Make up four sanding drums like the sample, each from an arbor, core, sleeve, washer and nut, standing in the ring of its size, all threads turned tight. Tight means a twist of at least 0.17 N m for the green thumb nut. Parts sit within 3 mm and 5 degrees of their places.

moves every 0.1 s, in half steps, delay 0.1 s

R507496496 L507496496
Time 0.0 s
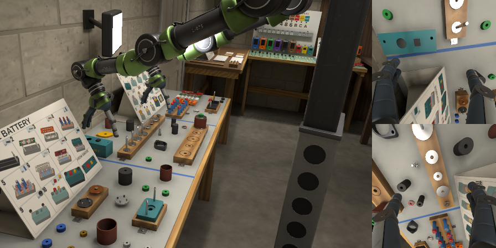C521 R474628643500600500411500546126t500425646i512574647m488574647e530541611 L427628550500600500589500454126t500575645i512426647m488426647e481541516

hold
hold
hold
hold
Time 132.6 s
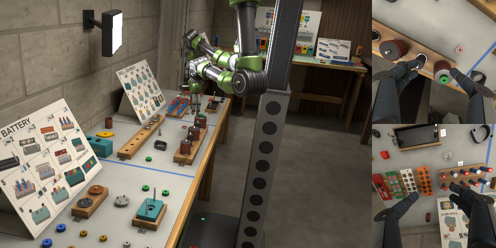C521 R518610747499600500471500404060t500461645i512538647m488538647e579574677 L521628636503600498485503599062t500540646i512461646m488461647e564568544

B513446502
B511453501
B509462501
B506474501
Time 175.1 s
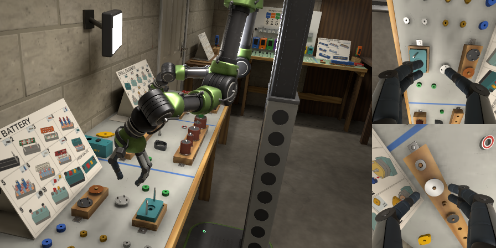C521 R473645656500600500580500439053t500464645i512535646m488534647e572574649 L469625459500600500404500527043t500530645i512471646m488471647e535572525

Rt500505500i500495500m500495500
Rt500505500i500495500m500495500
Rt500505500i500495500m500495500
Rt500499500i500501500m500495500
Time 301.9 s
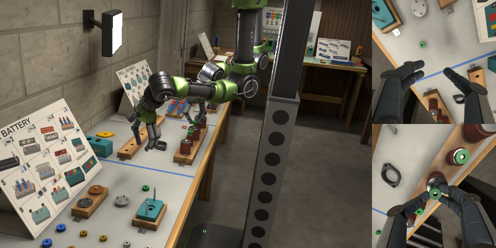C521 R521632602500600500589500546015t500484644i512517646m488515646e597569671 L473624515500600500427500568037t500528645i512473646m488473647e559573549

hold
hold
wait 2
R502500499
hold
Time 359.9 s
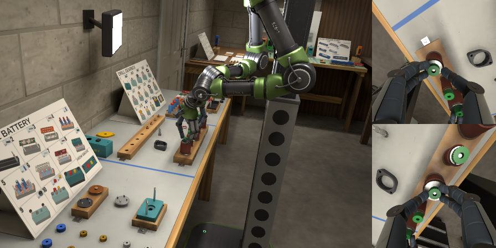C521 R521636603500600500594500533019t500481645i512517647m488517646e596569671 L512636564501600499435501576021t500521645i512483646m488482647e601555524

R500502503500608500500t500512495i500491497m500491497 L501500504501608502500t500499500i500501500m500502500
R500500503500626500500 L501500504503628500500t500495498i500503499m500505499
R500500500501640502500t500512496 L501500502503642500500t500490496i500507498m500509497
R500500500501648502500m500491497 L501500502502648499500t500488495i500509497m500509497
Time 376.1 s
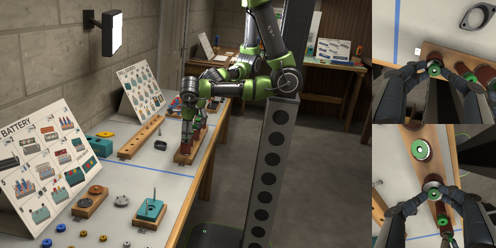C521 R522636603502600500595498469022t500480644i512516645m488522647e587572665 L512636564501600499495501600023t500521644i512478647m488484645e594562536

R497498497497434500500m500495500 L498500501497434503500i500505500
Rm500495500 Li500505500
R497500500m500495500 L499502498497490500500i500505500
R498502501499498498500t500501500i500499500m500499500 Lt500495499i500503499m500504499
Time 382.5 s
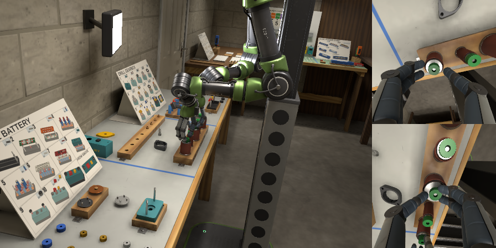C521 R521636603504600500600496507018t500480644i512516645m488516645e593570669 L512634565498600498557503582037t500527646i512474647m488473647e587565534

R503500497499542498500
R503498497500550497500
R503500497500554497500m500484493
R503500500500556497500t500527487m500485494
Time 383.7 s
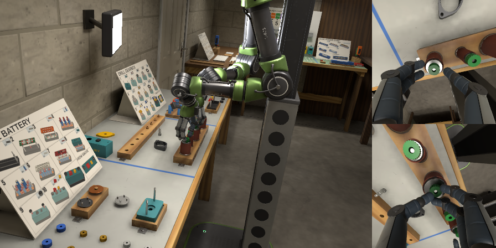C521 R520636603503600496579496439002t500491640i512520647m488501640e585573662 L512634565498600498557503582037t500527646i512474647m488473647e587565534

R507508502500556497500
R505508503500552497500
R507510505500540497500
hold
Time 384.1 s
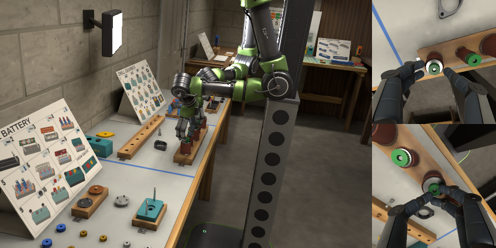C521 R520635602501600495560495420001t500490641i512516645m488499640e583573659 L512635564498600498557503582037t500527646i512474647m488473647e587565534

hold
hold
hold
hold
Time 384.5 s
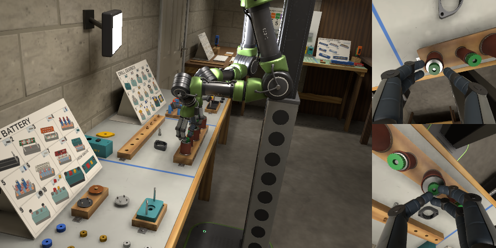C521 R520635602501600495552495415001t500489641i512516644m488499640e582574657 L512635564498600498557503582037t500527646i512474647m488473647e587565534

R510510505503518497500
R509510508503530497500
R509510508503530497500
hold
R510512505
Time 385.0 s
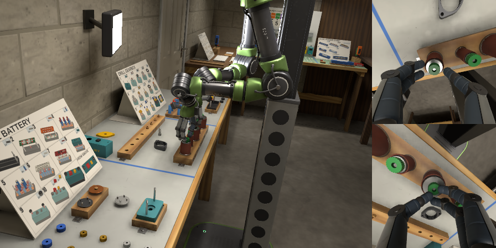C521 R520635602501600495544495410001t500489642i512515644m488499640e581574656 L512635564498600498557503582037t500527646i512474647m488473647e587565534

hold
hold
Rt500519491i500481494m500498499
hold
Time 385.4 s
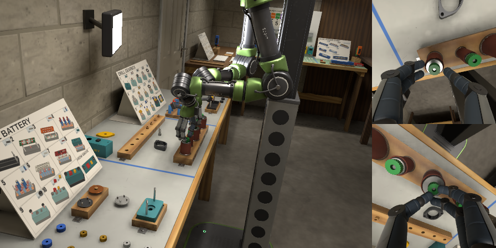C521 R520635602501600495540495409001t500489642i512515644m488499640e581574655 L512634564498600498557503582037t500527646i512474647m488473647e587565534

hold
R511512504500480500500
R511512504500460500500
R511508504500460500500t500511495i500488497m500505502
R511504504t500495501i500500501m500517506
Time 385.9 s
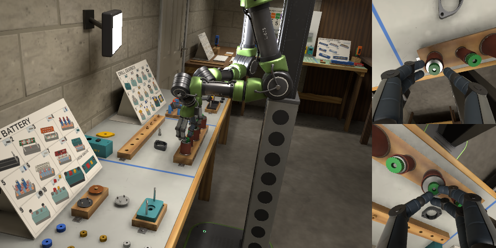C521 R520635602502600495547495412001t500490642i512516644m488499640e581574656 L512635564498600498557503582037t500527646i512474647m488473647e587565534

R510502505t500484503i500510502m500525506
R508500506t500481504i500512503m500522505
R504494505t500482503i500512502
R501488502t500492501i500505501
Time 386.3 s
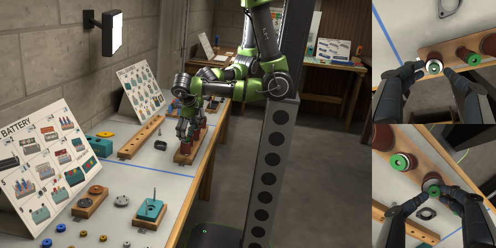C521 R521635603503600496557495418027t500478645i512522646m488520646e583574658 L512634564498600498557503582037t500527646i512474647m488473647e587565534

Rt500499500i500501500
Rt500502500
hold
R502498499
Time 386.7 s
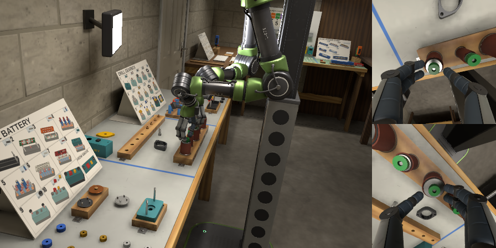C521 R521634603502600496557495418039t500471646i512527647m488526647e583573658 L512634565498600498557503582037t500527646i512474647m488473647e587565534

Rt500501500
hold
R500496500 L500496500
R500474500 L500474500
R501450502498500501500 L500446500
R501426502 L500420500501500502500
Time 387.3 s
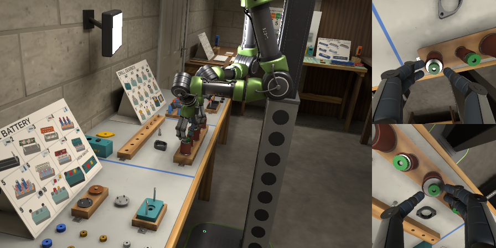C521 R521632603502600496557495418037t500472646i512527647m488526647e583573658 L512633564498600498557503582037t500527646i512474647m488473647e587565534

R501416502497500503500 L503410500
R501432502 L503428500501500502500
hold
hold
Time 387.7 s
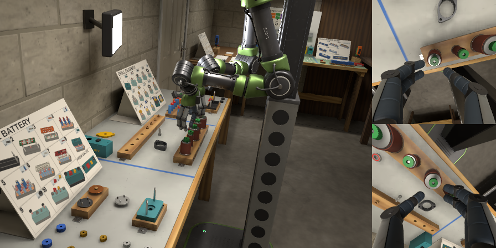C521 R521620603501600494557495418037t500472646i512527647m488526647e583573659 L512621565497600499557503582037t500527646i512474647m488473647e588565534

hold
L500498500
hold
hold
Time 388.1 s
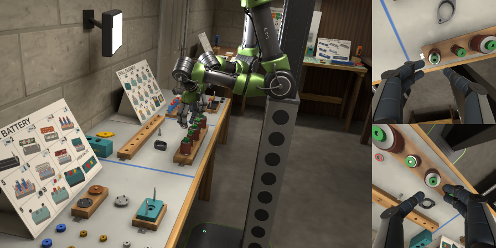C521 R521619603501600494557495418037t500472646i512527647m488526647e583573659 L512619564497600499557503582037t500527646i512474647m488473647e588565534

hold
hold
hold
hold
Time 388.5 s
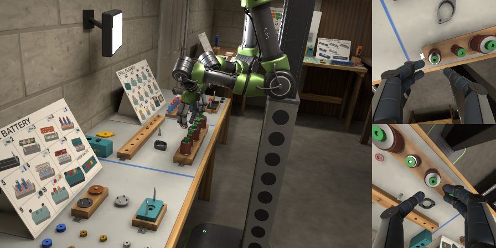C521 R521619603501600494557495418037t500472646i512527647m488526647e583573659 L512619564497600499557503582037t500527646i512474647m488473647e588565534

hold
hold
hold
hold
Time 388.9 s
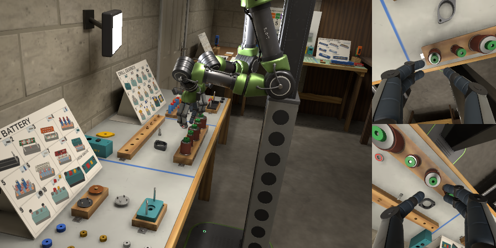C521 R521619603501600494557495418037t500472646i512527647m488526647e583573659 L512619564497600499557503582037t500527646i512474647m488473647e588565534

done
